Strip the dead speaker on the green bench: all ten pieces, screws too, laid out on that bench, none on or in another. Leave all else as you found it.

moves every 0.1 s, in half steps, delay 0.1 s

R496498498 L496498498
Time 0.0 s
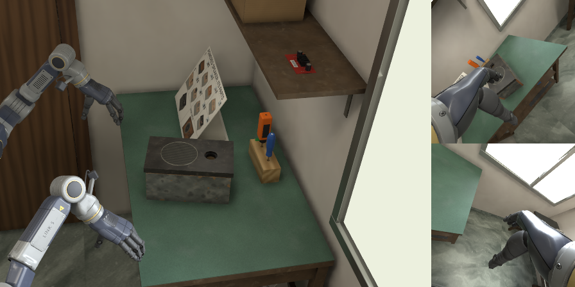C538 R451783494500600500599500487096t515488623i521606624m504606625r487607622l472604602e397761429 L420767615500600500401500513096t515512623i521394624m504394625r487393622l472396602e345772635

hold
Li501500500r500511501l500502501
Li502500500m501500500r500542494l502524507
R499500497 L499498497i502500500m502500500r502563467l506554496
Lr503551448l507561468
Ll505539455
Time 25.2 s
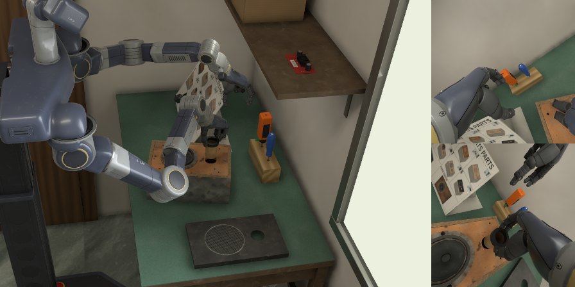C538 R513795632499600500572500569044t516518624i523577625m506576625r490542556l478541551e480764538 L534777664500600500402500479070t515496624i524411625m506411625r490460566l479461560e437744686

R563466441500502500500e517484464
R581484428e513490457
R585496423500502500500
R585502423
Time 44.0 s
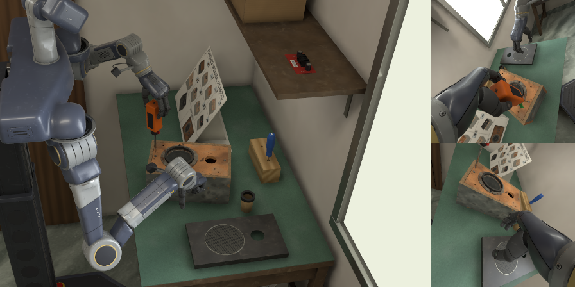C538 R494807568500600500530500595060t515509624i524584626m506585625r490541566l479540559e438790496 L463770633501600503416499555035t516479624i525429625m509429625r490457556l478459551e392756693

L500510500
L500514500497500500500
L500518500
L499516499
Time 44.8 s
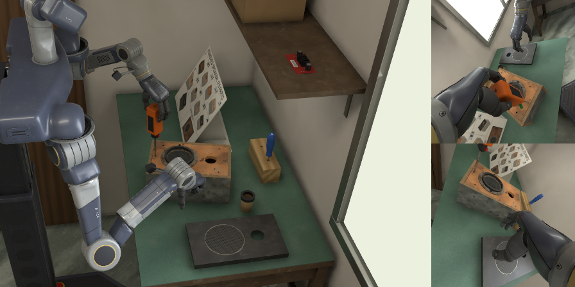C538 R493807568500600500530500595060t515509624i524584626m506585626r490541566l479540559e438789496 L463774634501600501416500554035t515479624i525429625m509429625r490457556l478459551e389760691

L499516501
hold
hold
hold
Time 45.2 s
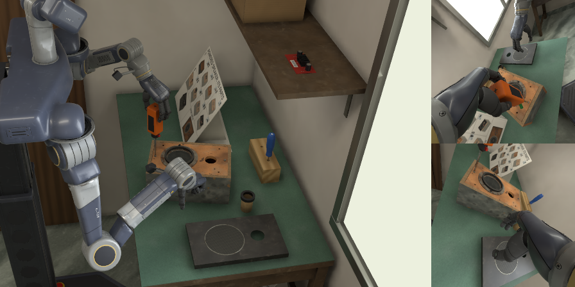C538 R494807568500600500530500595060t515509624i524584626m506585625r490541566l479540559e438789496 L463774634501600501416500554035t515479624i525429625m509428625r490457556l478459551e389760691

hold
hold
hold
L497518500
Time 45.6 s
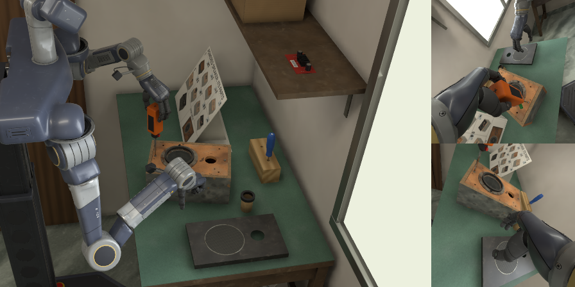C538 R494807568500600500530500595060t515509624i524584626m506585625r490541566l479540559e438789496 L463774634501600501416500554035t514479624i526430625m509428625r490457556l478459551e389760691

hold
hold
hold
hold
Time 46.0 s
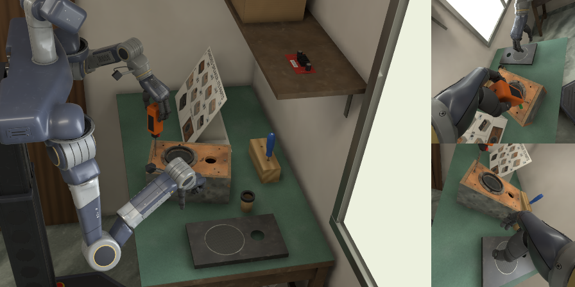C538 R494807568500600500530500595060t515509624i524584626m506585626r490541566l479540559e438789496 L463773634501600501416500554035t513479624i526430625m509428625r490457556l478459551e390760691

hold
hold
hold
hold
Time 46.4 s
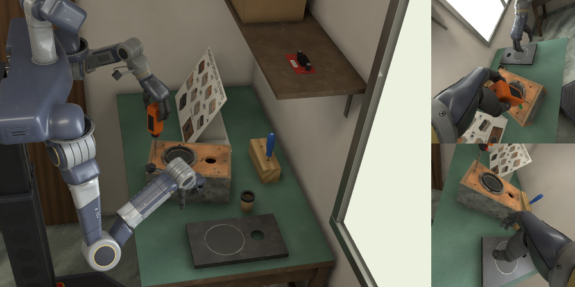C538 R493807568500600500530500595060t515509624i524584626m506585626r490541566l479540559e438789496 L463773634501600501416500554035t513479624i526430625m509428625r490457556l478459551e390760691

hold
hold
hold
hold
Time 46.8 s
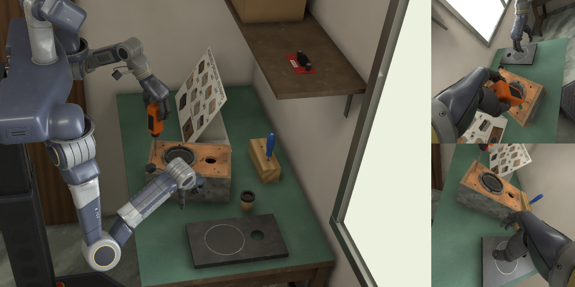C538 R493807568500600500530500595060t515509624i524584626m506585625r490541566l479540559e438789496 L463773634501600501416500554035t512479624i526430625m509428625r490457556l478459551e390759691

hold
hold
hold
hold
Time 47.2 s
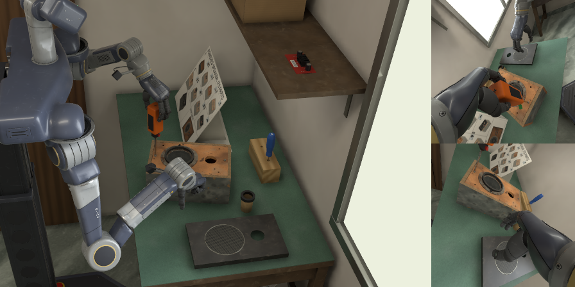C538 R493807568500600500530500595060t515509624i524584626m506585626r490541566l479540559e438789496 L463773634501600501416500555035t512479624i526430625m509428625r490457556l478459551e390760691

hold
hold
hold
hold
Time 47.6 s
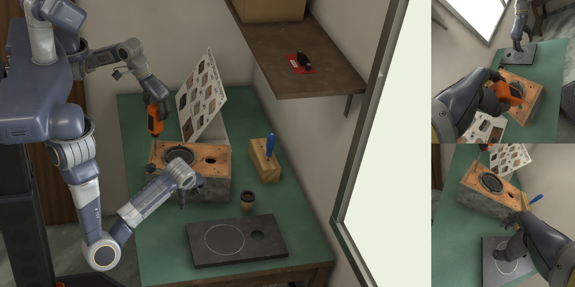C538 R493807568500600500530500595060t515509624i524584626m506585625r490541566l479540559e438789496 L463773634501600501416500555035t512479624i526430625m509428625r490457556l478459551e390760691

hold
hold
L497502500
L501484499500498503500
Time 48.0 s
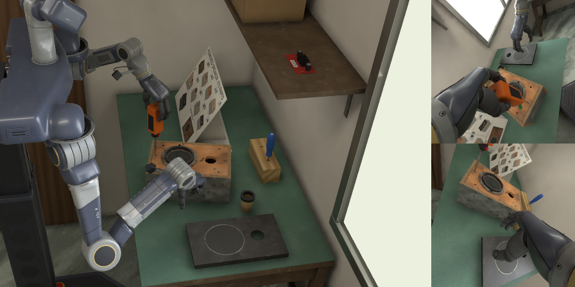C538 R493807568500600500530500595060t515509624i524584626m506585626r490541566l479540559e438789496 L463773634501600501416500555035t512479624i526430625m509428625r490457556l478459551e390760691

L517466488500494500500
L530454473500488500500t507451477m496525489
L545462457500482500500e598450517
L559476448499478499500e606452503
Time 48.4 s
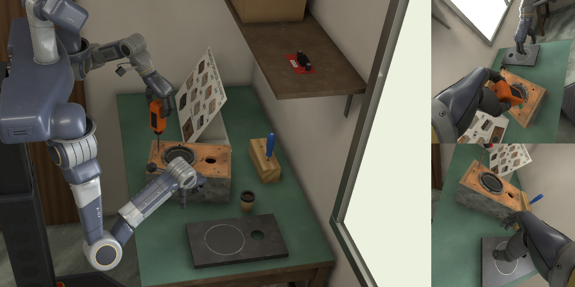C538 R494807569500600500530500595060t515509624i524584626m506585626r490541566l479540559e439790496 L467768631499600501414499551035t513479624i525430625m508428625r490457556l478459551e400754695

L562498448500478497500
L558516453501478499500
L544518464500482500500
L527514476499488499500t506452477m500525489
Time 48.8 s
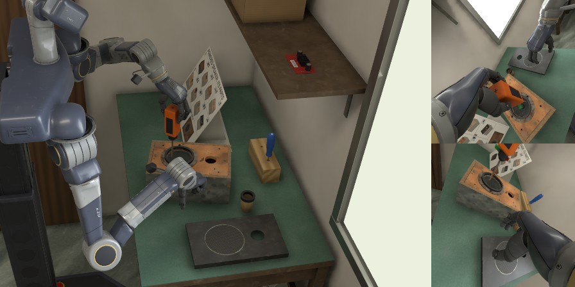C538 R494807568500600500530500595060t515509624i524584626m506585626r490541566l479540559e438789496 L480767621499600501407499536035t513479624i525429625m505428625r490457556l478459551e421747693

L511508488
hold
hold
hold
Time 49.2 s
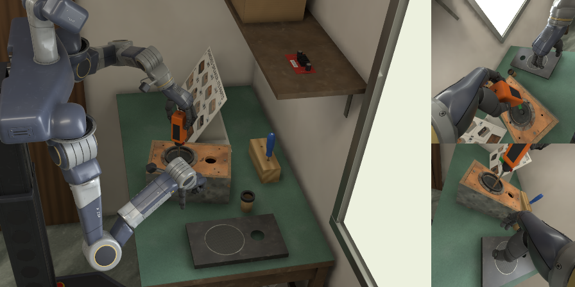C538 R494807568500600500530500595060t515509624i524584626m506585626r490541566l479540559e438789496 L484769618500600500405499531035t512479624i525430625m507428625r490457556l478459551e426747691

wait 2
L499498499
hold
L497498500
hold
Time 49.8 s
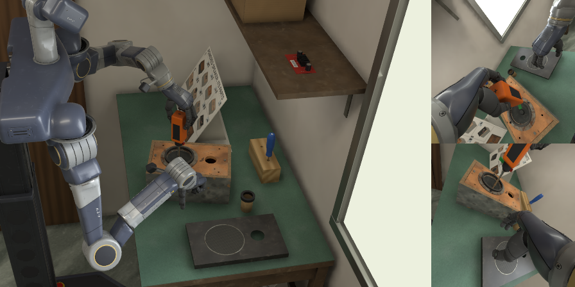C538 R494807568500600500530500595060t515509624i524584626m506585626r490541566l479540559e438789496 L485769618500600500405500531035t512479624i525430625m507428625r490457556l478459551e426747691

Lt506452477
L499498499
L499500499
L496502499
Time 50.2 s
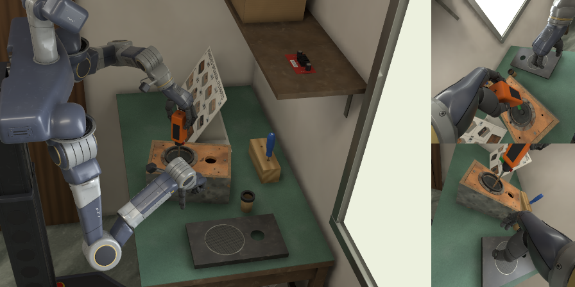C538 R494807568500600500530500595060t515509624i524584626m506585626r490541566l479540559e438789496 L485769618500600500405500531034t509479624i525430625m507428625r490457556l478459551e426747691

L496508499
L496512499499498499500
L494514500
L494518500499500499500t512452478
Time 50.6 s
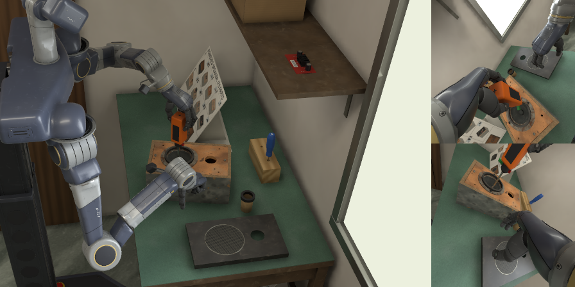C538 R494807568500600500530500595060t515509624i524584626m506585626r490541566l479540559e438789496 L484771618501600500405501530034t507478623i525431625m507427625r490457556l478459551e425749691

L497524500
L497528500
L499528501
hold
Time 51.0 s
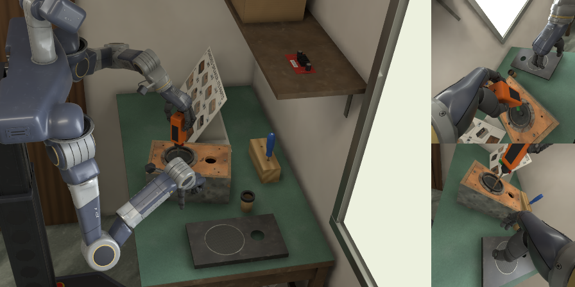C538 R493807568500600500530500595060t515509624i524584626m506585626r490541566l479540559e438789496 L484771618502600499405502530034t507479623i525432625m507428625r490456555l478459551e424750691

hold
L497528503
hold
hold
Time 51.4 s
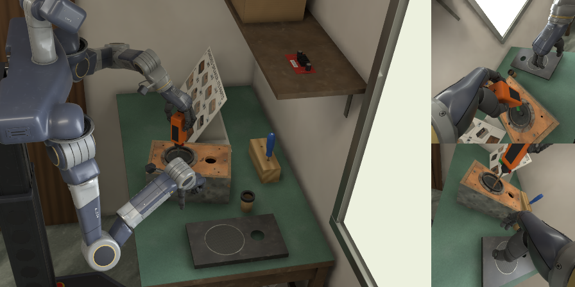C538 R493807568500600500530500595060t515509624i524584626m506585625r490541566l479540559e438789496 L484771618502600499405502530034t507479623i525432625m507428625r490456555l478459551e424750691

hold
hold
hold
hold
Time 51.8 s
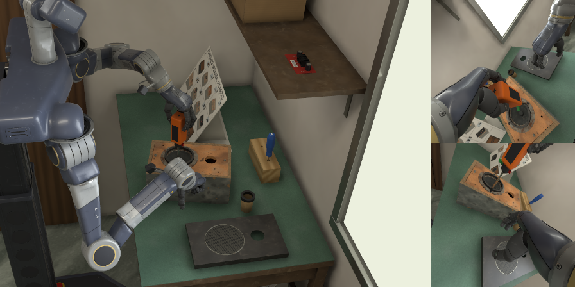C538 R493807568500600500530500595060t515509624i524584626m506585626r490541566l479540559e438789496 L484771618502600499405502530034t507479623i525432625m507428625r490456555l478459551e424750691

hold
hold
hold
hold
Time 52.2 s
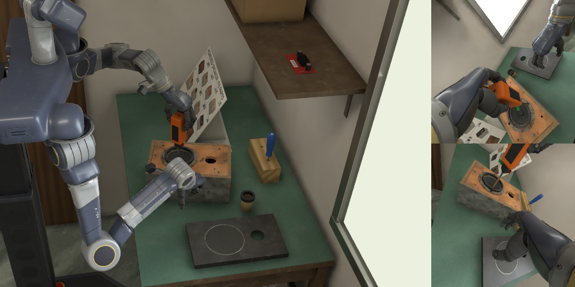C538 R493807568500600500530500595060t515509624i524584626m506585625r490541566l479540559e438789496 L484771618502600499405502530034t507479623i525432625m507428625r490456555l478459551e424750691

hold
hold
hold
hold
